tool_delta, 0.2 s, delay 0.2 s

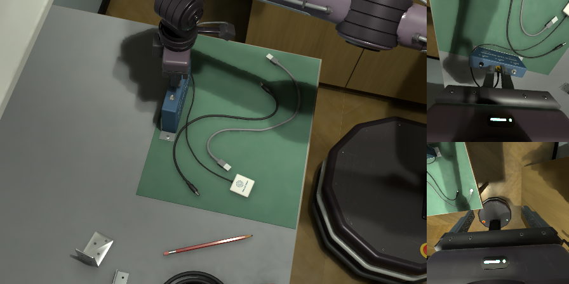R 237 782 907, 0 100 0, 26 0 97, 110. L -16 940 640, -2 100 0, -5 0 -100, 15. Camera 1834, 5 88 47, 100 -6 0

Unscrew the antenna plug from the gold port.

R500500500500500500500 L500500500500500581500
